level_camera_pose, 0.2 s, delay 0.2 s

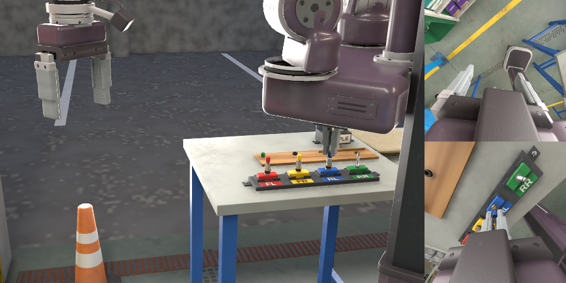R 333 478 1315, 0 100 1, 86 0 -51, 12. L -208 205 768, 0 100 0, 53 0 85, 94. Base. Camera 562, 0 33 94, 100 -1 0
R583619579500600501586500449012 L448551442500600500553500585094 B500500500

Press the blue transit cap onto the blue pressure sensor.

R583619579500600501586500449024
